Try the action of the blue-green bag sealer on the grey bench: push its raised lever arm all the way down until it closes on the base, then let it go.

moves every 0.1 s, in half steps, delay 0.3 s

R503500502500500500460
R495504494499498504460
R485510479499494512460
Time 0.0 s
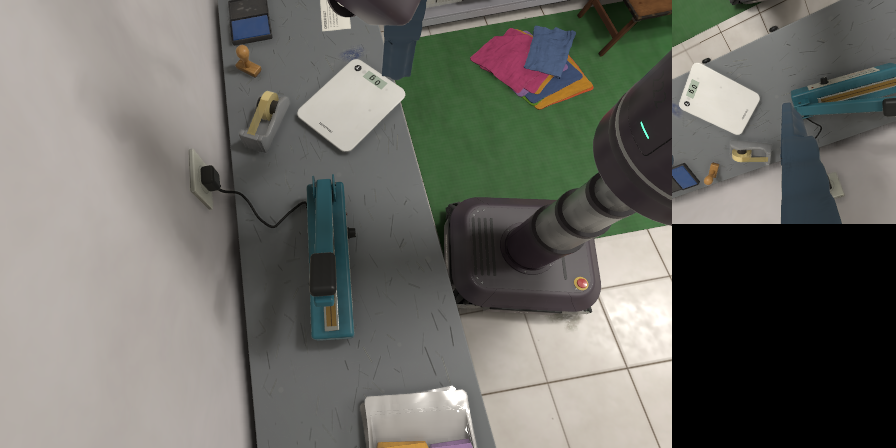C570 R514600337500600500493500400116e561485351

R473514463498490520460
R463518449496486526460
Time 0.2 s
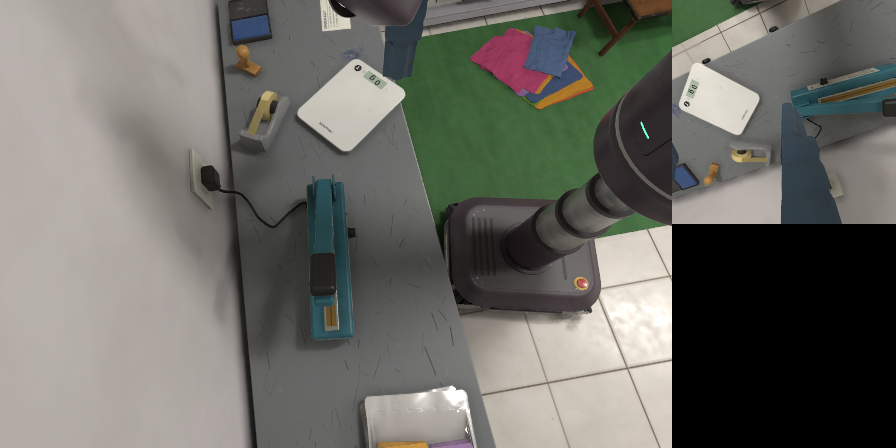C570 R514600337499600500494500400104e561485350

R456524438495484528460
R452526430494484533460
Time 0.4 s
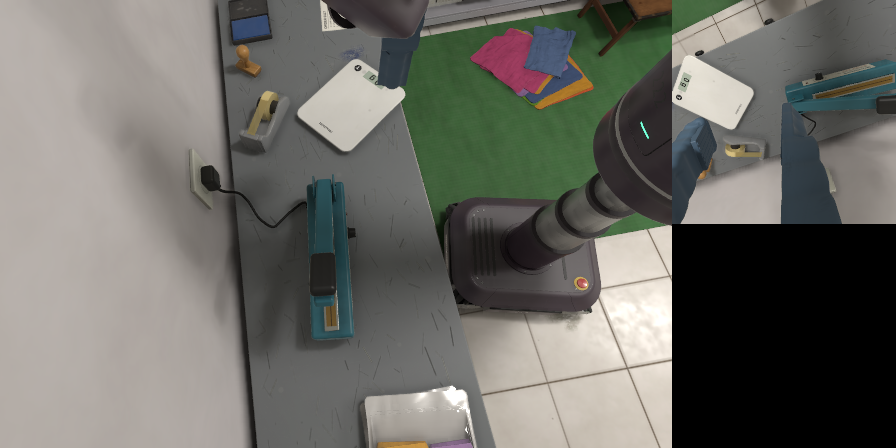C570 R511601334494600500497499400065e562485349

R448528425493482534476
R452530426493482534500
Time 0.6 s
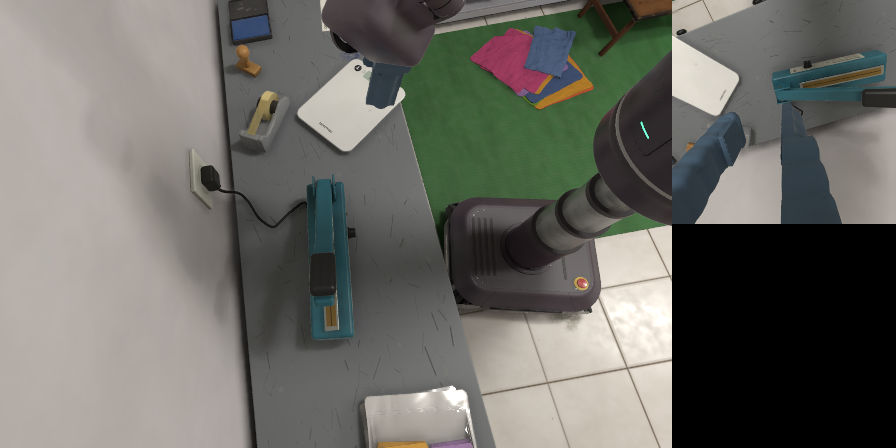C570 R507604327485599498502498400034e563486346

R451530428493482534500
R454534427493482534500
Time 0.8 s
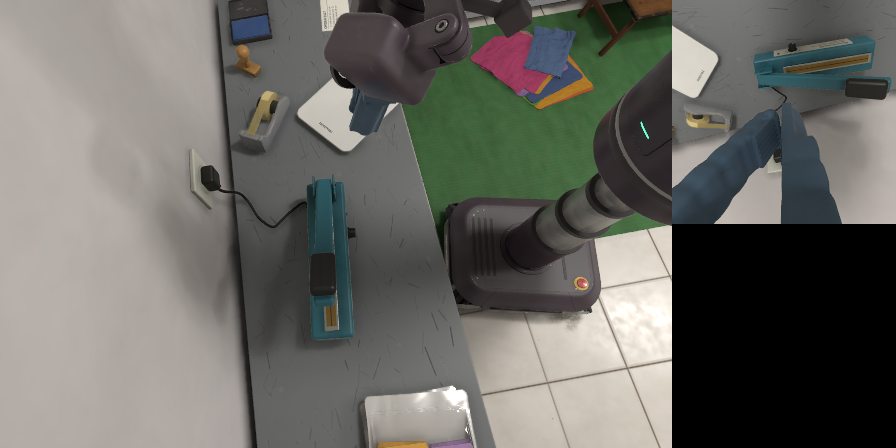C570 R502607319474596495509497400000e563488342

R457540430493482534500
R457544430493482534500
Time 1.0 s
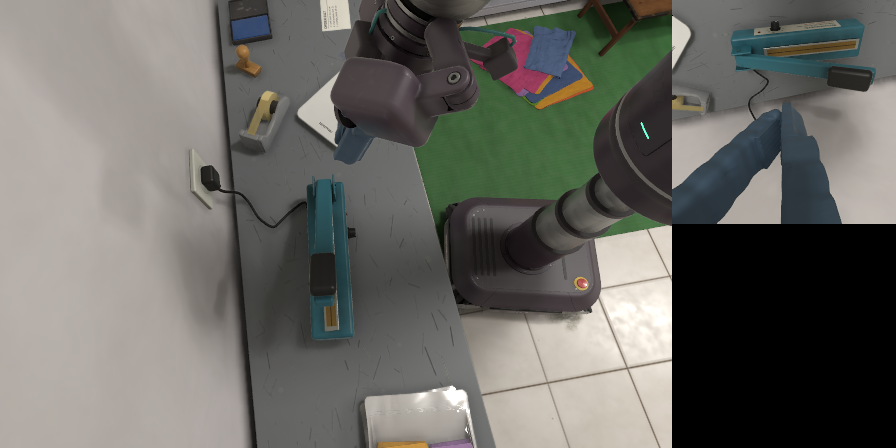C570 R496610311464593491516497401000e562491337

R464544437492484531500
R476548448492486529500
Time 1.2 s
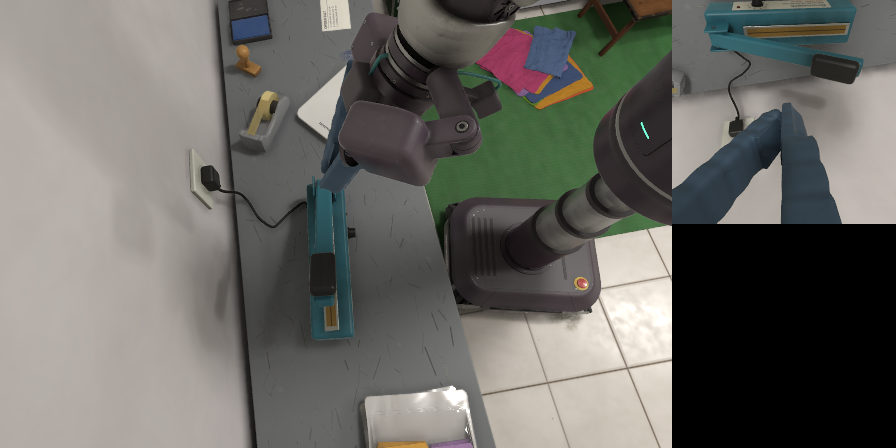C570 R491614303454588487523497403000e561495332

R486544465494488523500
R490532480496490519500
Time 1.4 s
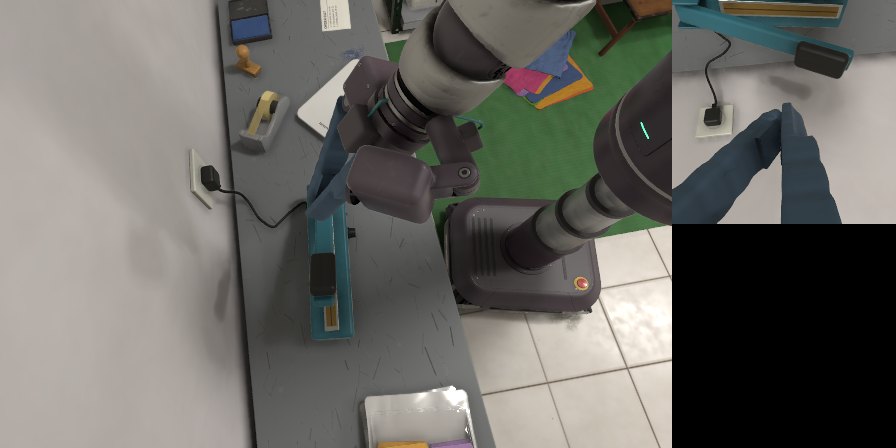C570 R486618295445582482529498404000e559501325

R496518492496494512500
hold
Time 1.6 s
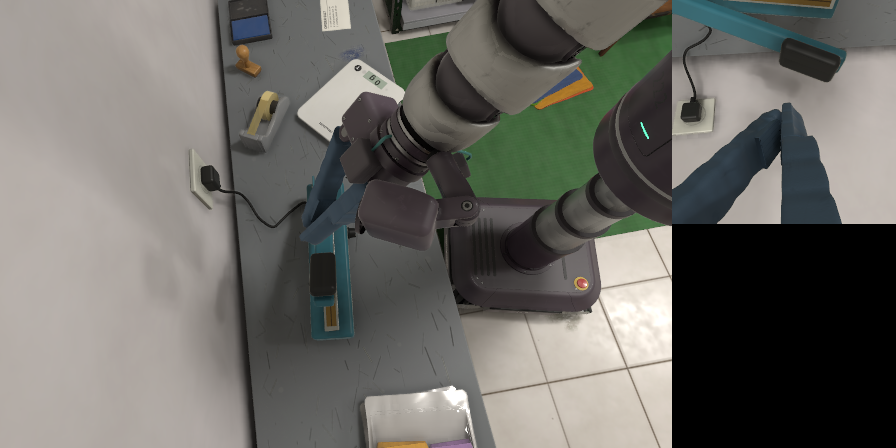C570 R484624289439576477534499406000e558508318

R501502506499500502500
R501502506
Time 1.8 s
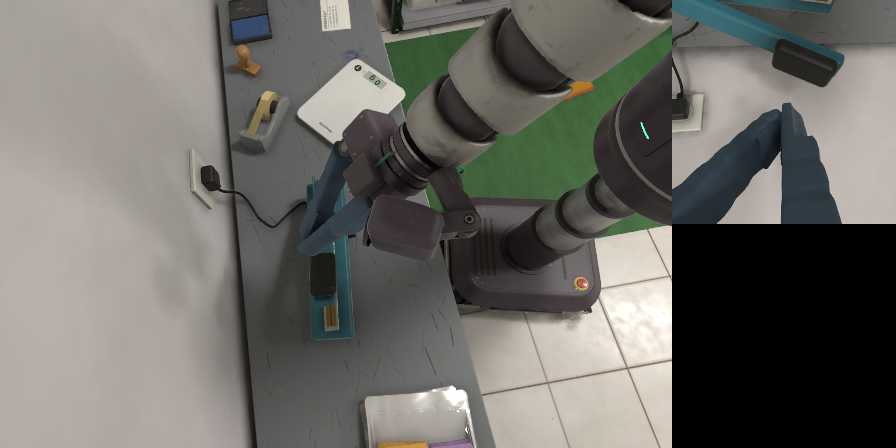C570 R483627287436572474537500407000e558514314

hold
R502510501
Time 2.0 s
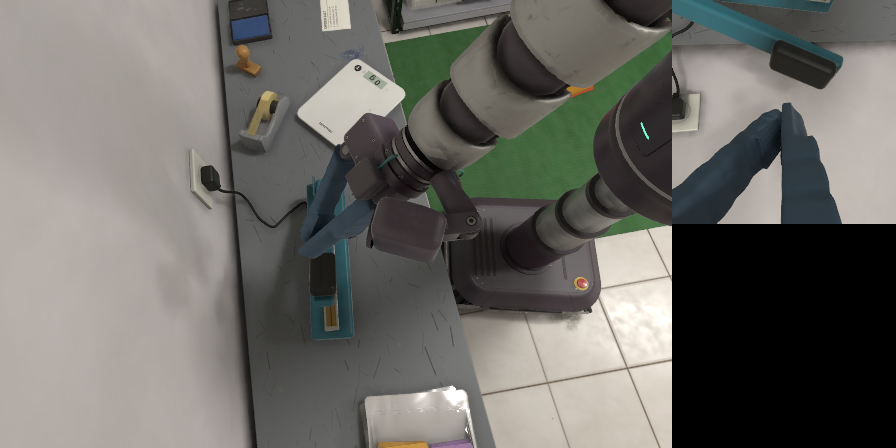C570 R483627287435572474537500407000e558516313

R502522497
R504534488
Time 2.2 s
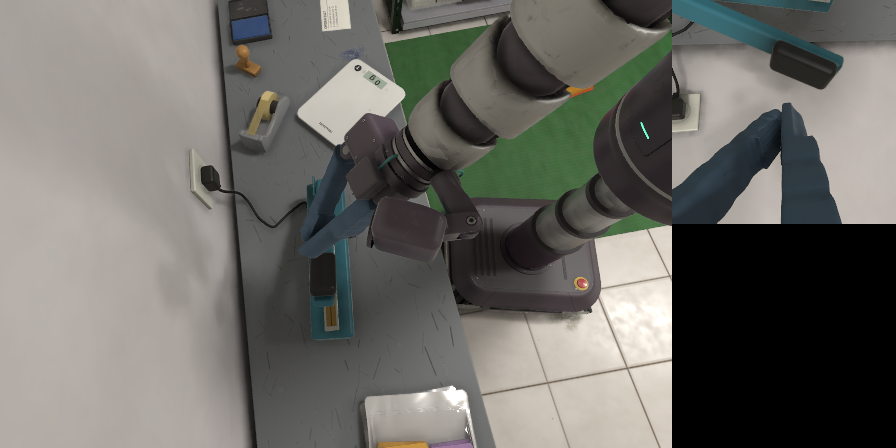C570 R483627287435571474537500407000e558516313

R503542482
R502548477
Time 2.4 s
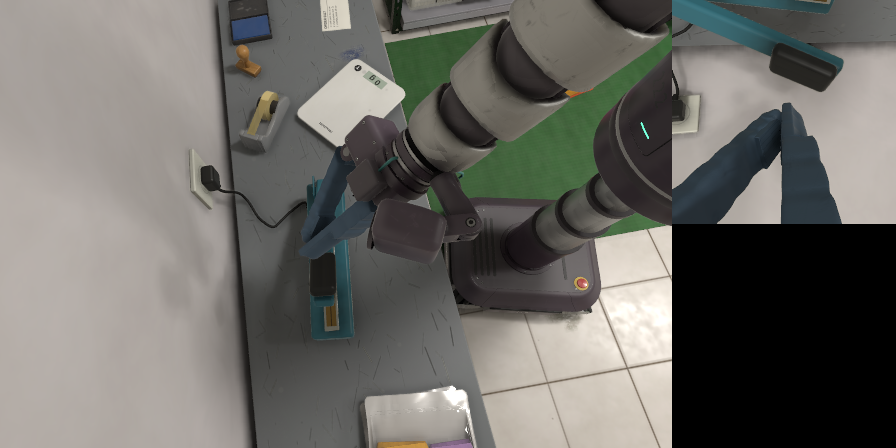C570 R483629286435572474537500407000e558517313

R502552474
R502554474
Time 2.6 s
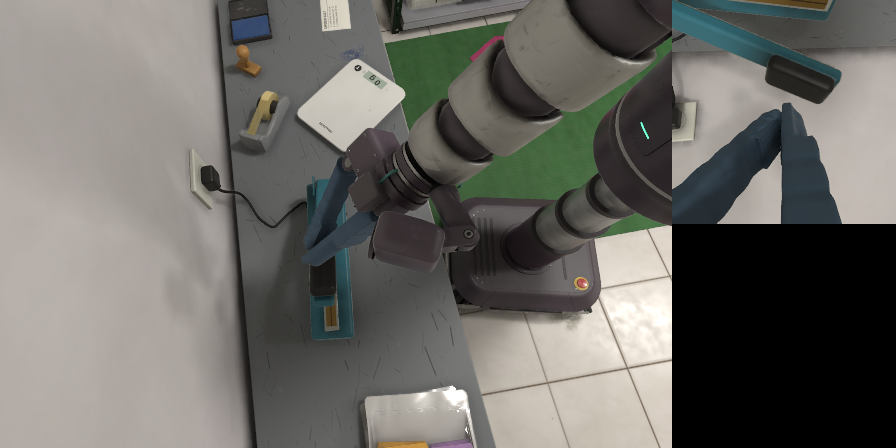C570 R484633284435572474537500407000e557520310

R502562474
R502568477
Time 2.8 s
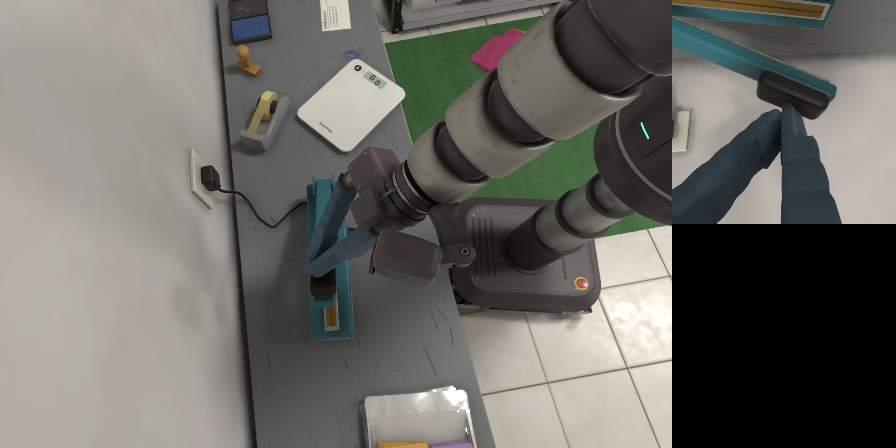C570 R484638282435571474537499407000e557525307

R501572481e490570463
R501568486
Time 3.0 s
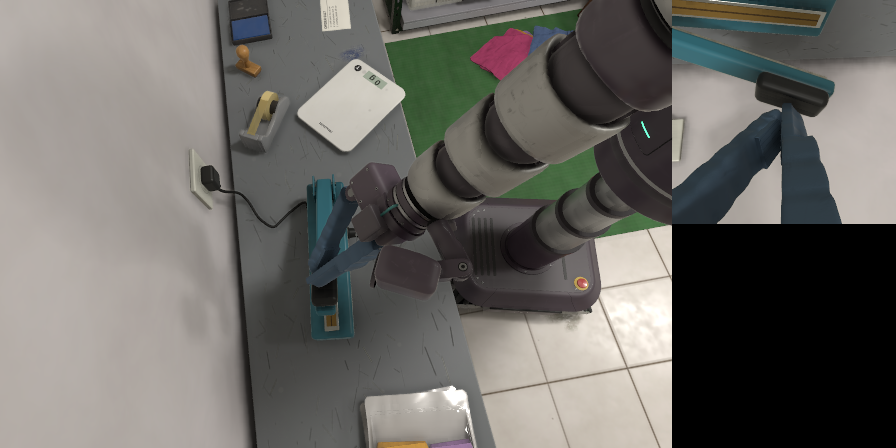C570 R484643279435571474537500407000e557530303

R501564488
R500556493
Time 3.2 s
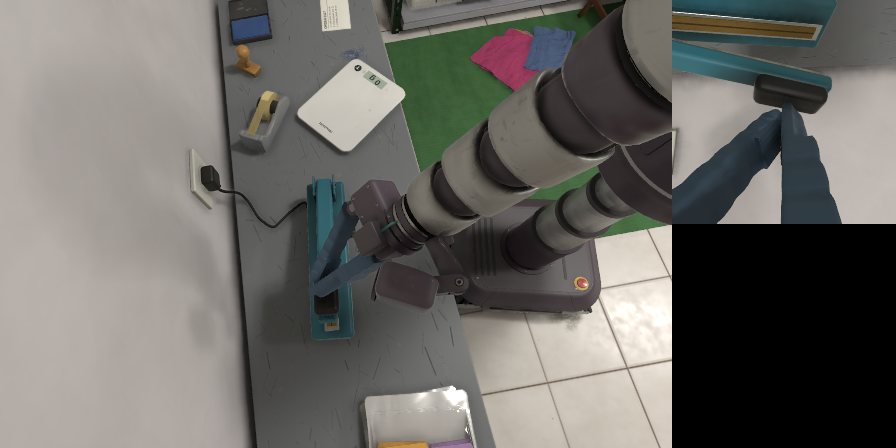C570 R484649276435571474537500407000e557536300

R500546497
R500538500
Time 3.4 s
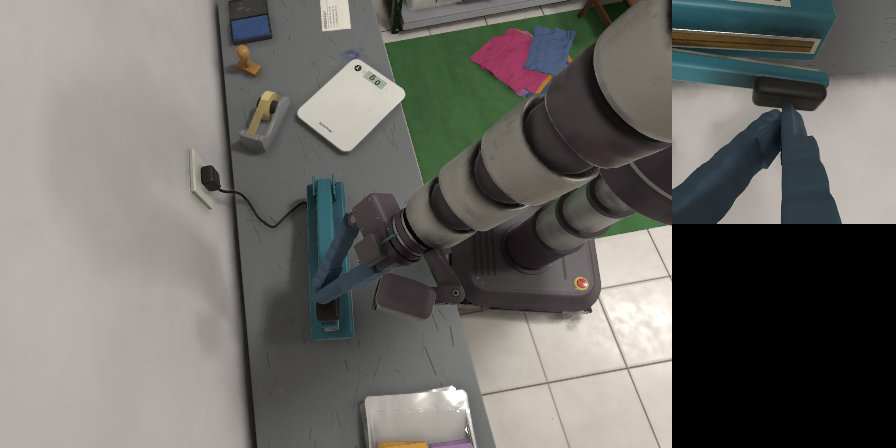C570 R484655275434571474537500407000e555542299

R499536502
R500532503
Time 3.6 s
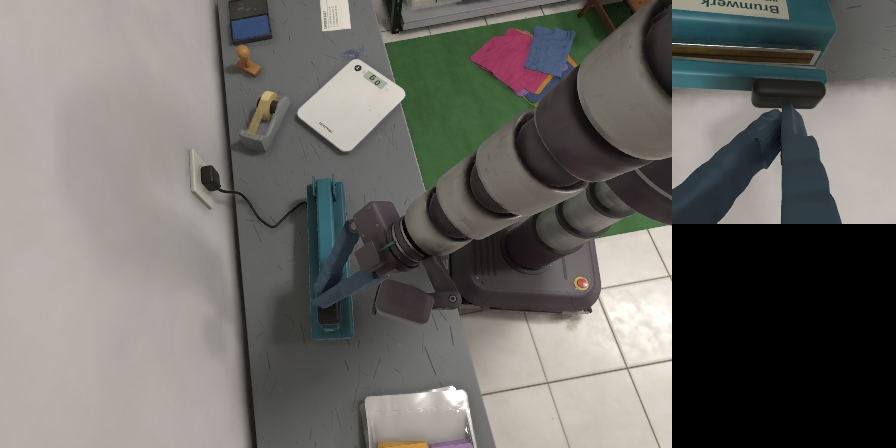C570 R484659274434571474537500407000e555546298

R500528503
R500530503
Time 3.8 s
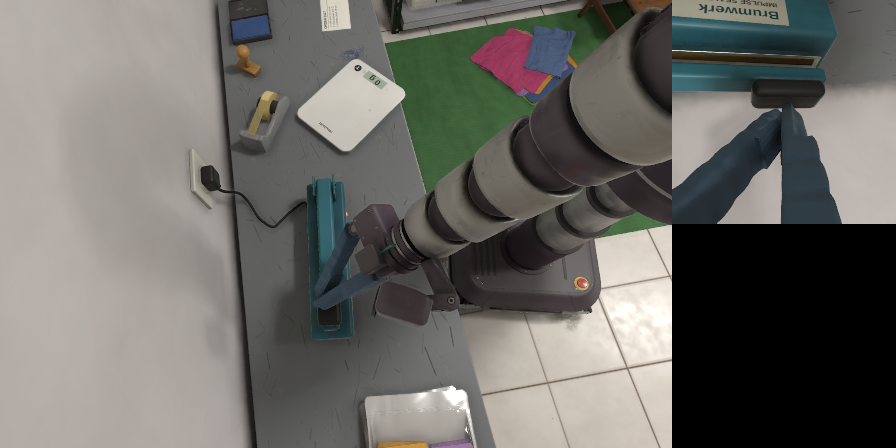C570 R484661274434571474537500407000e555548298

hold
hold
